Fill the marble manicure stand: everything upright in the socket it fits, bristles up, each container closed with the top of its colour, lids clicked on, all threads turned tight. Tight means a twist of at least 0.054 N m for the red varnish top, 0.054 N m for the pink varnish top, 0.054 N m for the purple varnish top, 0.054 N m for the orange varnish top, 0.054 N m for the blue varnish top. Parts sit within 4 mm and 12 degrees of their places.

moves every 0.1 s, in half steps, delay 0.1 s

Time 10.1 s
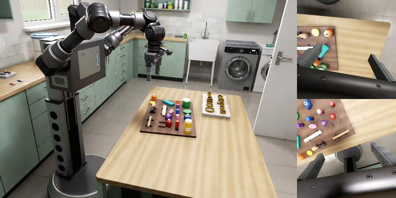C523 R505587523500600500461500408110e441516513 L517605643500600500539500592110e488524697

hold
B500500499
B500500495
B500500490
B500500484
B500500479
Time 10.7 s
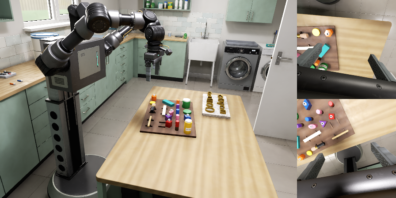C523 R504586521500600500460500408110e440516513 L518605642500600500540500592110e489524696

R498500496 B500500473
L501500497 B500500468
B500500463
B500500459
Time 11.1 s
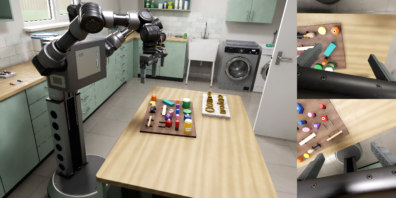C523 R498587512500600500454500411110e433516508 L520605632500600500546500589110e496525687

B500500454
B500500450
L499498498 B500500445
B500500441
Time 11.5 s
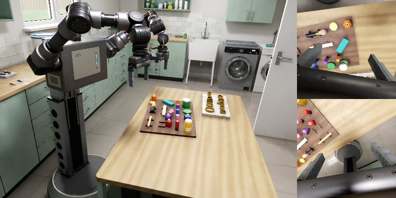C523 R486587498500600500443500418110e421516502 L523605613500600500557500582110e506524672

B500500437
R496500497 L497500499 B500500433
L497500499 B500500429
B500500426
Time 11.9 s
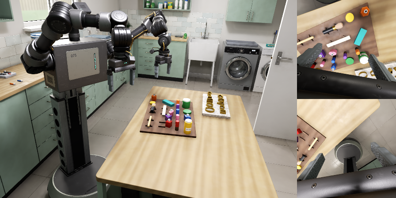C523 R469587483500600500431500428110e403516496 L523605591500600500569500572110e516524648

B500500423
B500500420
B500500417
B500500416
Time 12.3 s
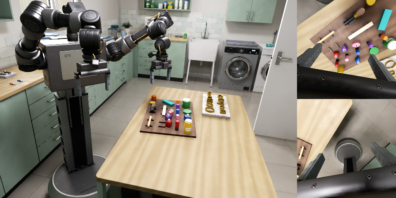C523 R438587465500600500415500447110e379516494 L517605556500600500585500553110e523524617

B500500413
B500500412
B500500409
B500500410
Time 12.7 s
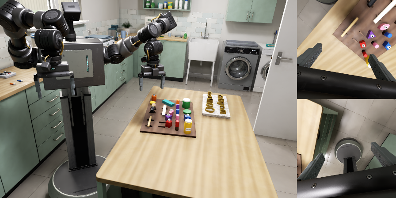C523 R403587454500600500405500469110e353516497 L502605524500600500595500531110e523524582

B500500408
B500500408
B500500408
B500500407
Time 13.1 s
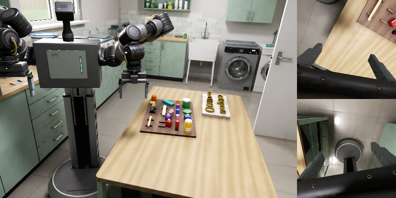C523 R364587453500600500400500494110e327516507 L478605495500600500600500506110e513524545

B500500407
B500500409
L498498501 B500500411
B500500411
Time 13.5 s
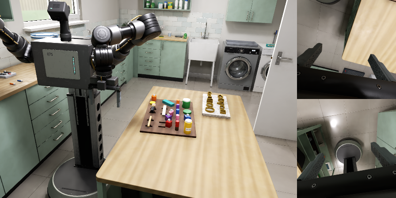C523 R326587462500600500402500520110e305516524 L447605473500600500598500480110e494524513

B500500412
B500500415
B500500418
B500500420
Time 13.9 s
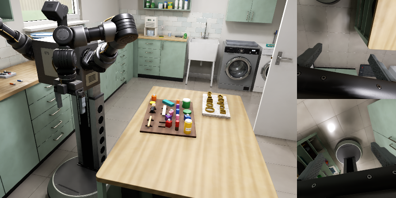C523 R294587480500600500410500544110e288516545 L413605461500600500590500456110e468524487

B500500423
B500500425
B500500429
B500500433
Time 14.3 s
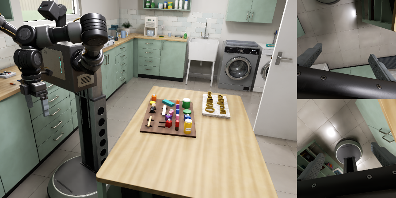C523 R269587502500600500422500563110e278516566 L382605457500600500578500437110e441524470

B500500437
L503500501 B500500441
B500500445
B500500449
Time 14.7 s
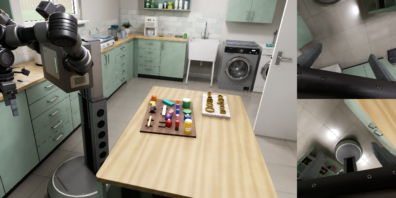C523 R253587524500600500435500576110e273516585 L355605459500600500565500424110e416524461

R502500499 B500500455
B500500459
L502500499 B500500463
B500500468
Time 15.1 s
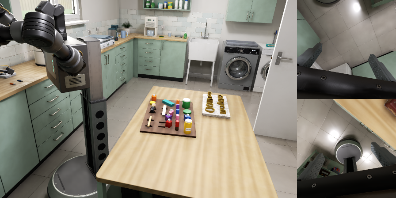C523 R244587541500600500446500584110e272516599 L336605463500600500554500416110e397524457

B500500474
B500500479
R501498497 L502500499 B500500484
L504500498 B500500489
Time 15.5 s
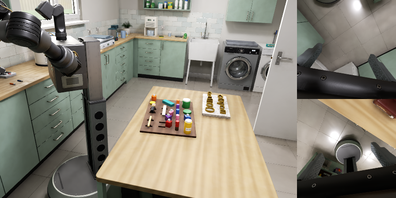C523 R239587552500600500453500588110e272516608 L326605467500600500547500412110e386524456

hold
B497500504
B490500518
B480499534
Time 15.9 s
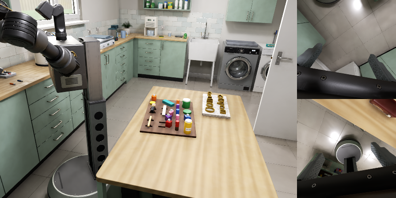C523 R239587554500600500454500589110e273516610 L324605468500600500546500411110e384525456

R509496500 L510498501 B471499549
R513494500 B463498560
R511496499 L510496501 B457497569
B454497575
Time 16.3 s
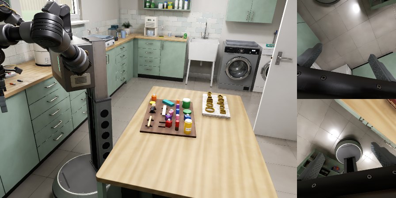C523 R255587542500600500444500583110e282516602 L350605467500600500556500417110e411525463

L501498502 B453497576
R499498503 B456497572
B459497567
B465498557
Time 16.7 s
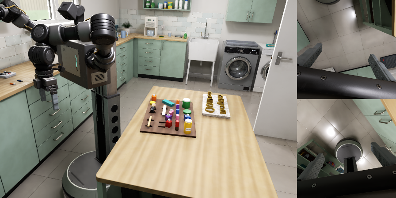C523 R287586527500600500427500569110e300517591 L396605475500600500573500431110e456525483

R496502500 L496500500 B472498544
L493500499 B482499529
R491504500 B491499513
R488504500 L489502497 B498499503
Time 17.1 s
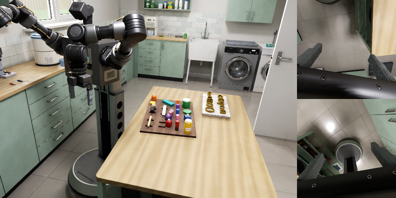C523 R308586522500600500418500558110e313516586 L424605485499600500581500442110e481525501

B499499502
B498499505
B497499507
B496499508
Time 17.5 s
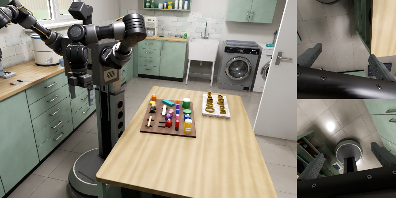C523 R307587522500600500418500557110e313516587 L423605485500600500582500443110e482525502

B495499508
B494499509
B494499510
B493499512
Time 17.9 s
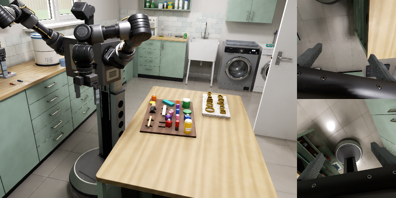C523 R312586521500600500417500555110e315516586 L429605487500600500583500445110e487525506

B492499513
B491499514
B490499515
B490499515
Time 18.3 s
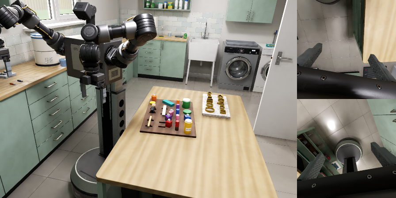C523 R319587520500600500415500552110e319516585 L436605490500600500585500448110e493525511

B489499515
B489499517
B489499517
B489499517
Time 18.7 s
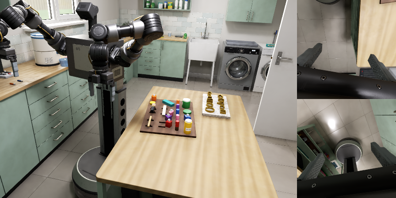C523 R326587519500600500412500548110e323516584 L445605496500600500588500452110e501525519

B489499518
B489499518
B489499518
B489499517
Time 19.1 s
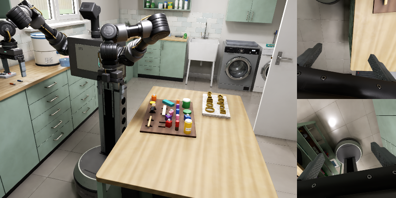C523 R335587519500600500410500543110e328516583 L455605501500600500590500457110e510525528

B489499517
B489499517
B490499516
B491499515
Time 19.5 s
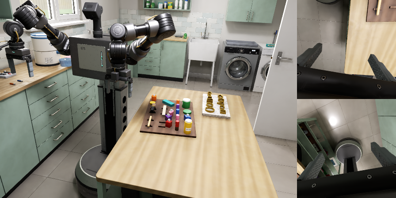C523 R343587519500600500408500538110e333516583 L464605508500600500592500462110e517525537

B491499514
B492499514
B493499512
B493499511
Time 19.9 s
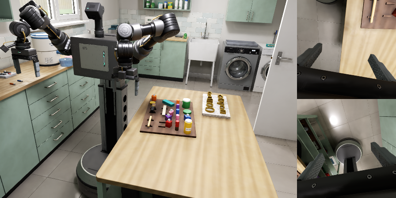C523 R350587519500600500406500534110e337516583 L471605513500600500594500466110e523525545

B494499510
B495499508
B496499508
B496499507
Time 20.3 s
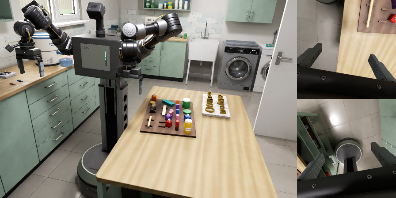C523 R354586520500600500405500532110e340516583 L475605517500600500595500468110e526525550

B498499505
hold
hold
hold
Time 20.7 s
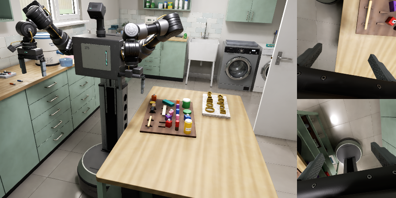C523 R356586520500600500405500531110e341516583 L477605519500600500595500469110e528525552

B500500500
hold
hold
hold
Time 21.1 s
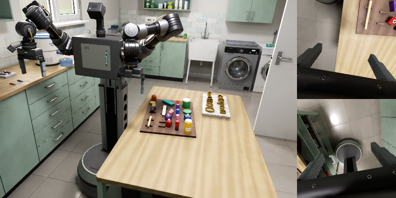C523 R356587520500600500405500531110e341516583 L477605518500600500595500469110e528525552

hold
hold
hold
hold
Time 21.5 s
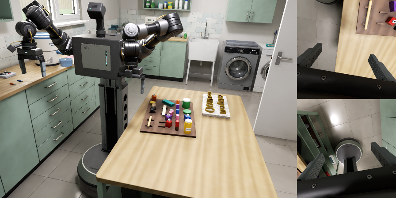C523 R356587520500600500405500531110e341516583 L477605518500600500595500469110e528525552

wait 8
L498502501501502502500
L494506501502506504500
L488512502504510507500
L481518503506514511500e509524488
L476522506506518515500e515536485
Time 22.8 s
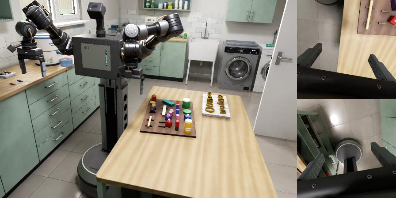C523 R356587520500600500405500531110e341516583 L476606519498600501594503466110e528526552

L472526506506524519500e518544483
L467530507508528523500e521548484
L465530508507530526500e524554485
L464532509506532528500e526562486
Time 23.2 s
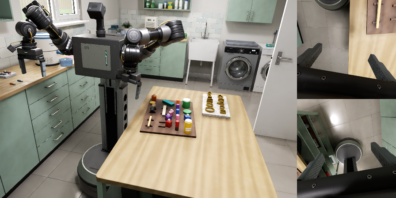C523 R356586520500600500405500531110e341516583 L471611520486599507587515452110e532533549

L462530509503534535500e532568492
L466530509502534538500e537572496
L470528507498534542500e543578504
L475526505494534544500e543582508
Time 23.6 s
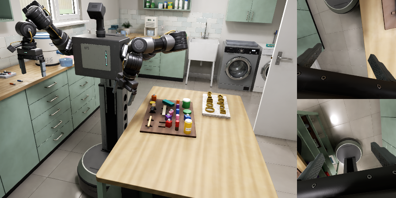C523 R356587520500600500405500531110e341516583 L463617521468593516568534435110e537546546

L480522502490532544500e545580516
L489518497484528545500e549578528
L501514493479526546500e552574537
L514512488472522545500e552570549
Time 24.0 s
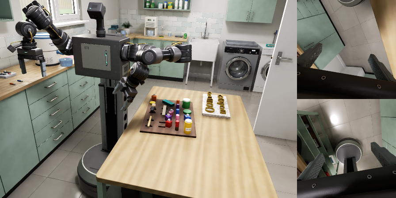C523 R356587520500600500405500531110e341516583 L460622522449584520544545422110e546562549

L528508485467520543500e557564558
L541506480462516539500e552552565
L556504476455512534500e554544573
L566500475451510527500e548526579
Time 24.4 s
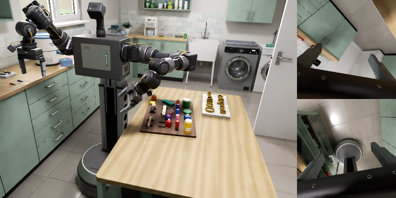C523 R356587520500600500405500531110e341516583 L464624519427567513515535408110e556574560

L581498476446508518500e547510581
L590494478444506510500
L602496483445504503500
Re499500498 L611500494451502493500e534470586
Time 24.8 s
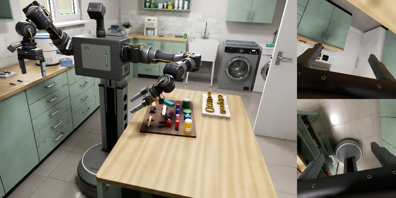C523 R356587520500600500405500531110e341517583 L479624514418557496506502400110e565577575

L617510506459500484500e528450585
L627518519469498472500e518432579
L637522534478496464500e514422579
L629526548493496463500e502414563
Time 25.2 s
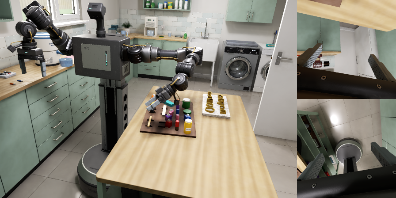C523 R356587520500600500405500531110e341517583 L501625514423561480504474404110e571570591

L620526557504494461500e494412551
L615522560509494458500e485408540
L608512560511496458500e480408529
L598504558512498459500e473408517
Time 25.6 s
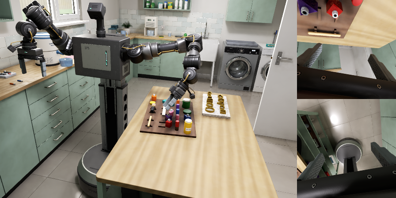C523 R356586520500600500405500531110e341517583 L526630524442578477500472404110e570552602

L590494556513500461500e466412505
L580486550514504463500e461414496
L571480543513506466500e458420491
L560476535512506468500e458428486
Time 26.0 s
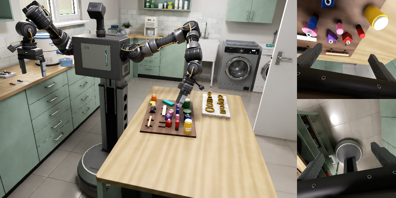C523 R356587520500600500405500531110e341517583 L544629535465592484494480402110e564535604

L553474530510506469500e456436483
L544476526511506471500e459442479
L536476519510508476500e461452478
L529478516509508479500e465458478
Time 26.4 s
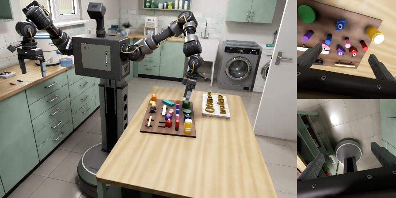C523 R356587520500600500405500531110e341517583 L555625541485599492486490401110e556522602

L522480511509506484500e469468481
L516484509507506487500e474474482
L513488507506504490500
L509490504502504492500
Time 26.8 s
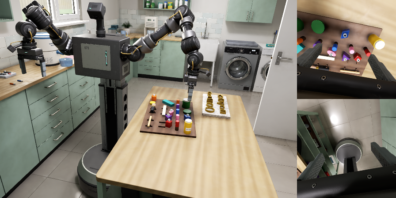C523 R356587520500600500405500531110e341517583 L560621544496600499481498402110e550515598

hold
hold
hold
L500504500
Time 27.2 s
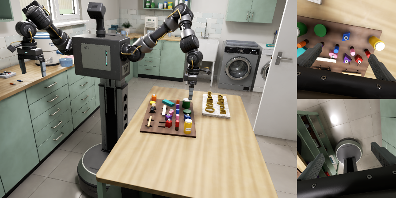C523 R356587520500600500405500531110e341517583 L561619544500600500479500402110e548513597

L498512501500500500460
L498540501502498499460
L499570503502498499460
L501600502500500500460
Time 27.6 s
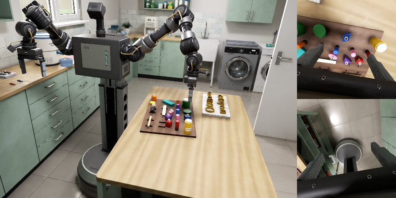C523 R356586520500600500405500531110e341517583 L561624545500600500480500402096e549515596

L502612499500500500460
L500598500500500500464
L500568500
L498532501
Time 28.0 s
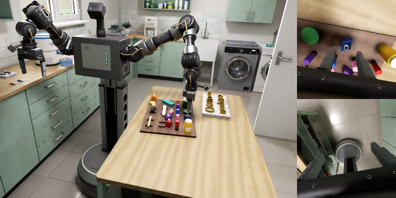C523 R356587520500600500405500531110e341517583 L561644544500600501480501402039e557528589

hold
L498498501500500500500
hold
hold
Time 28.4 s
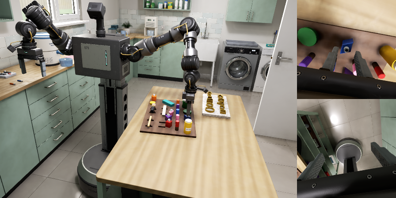C523 R356586520500600500405500531110e341517583 L561647545500600500480500402039e558531588

L500506500
L498514501
L498526501
L498534501
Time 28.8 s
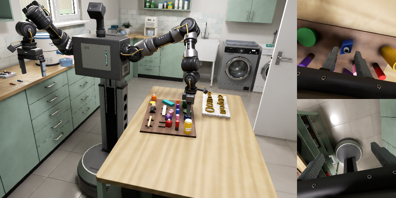C523 R356587520500600500405500531110e341517583 L561648545500600501480501402039e559532588

L498538501
L500534500
L500524500
L498514501
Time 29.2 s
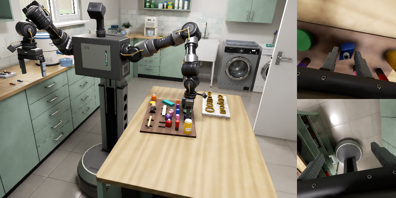C523 R356587520500600500405500531110e341517583 L561655545500600501480501402039e561537586

hold
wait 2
L500500500500500500461
hold
hold
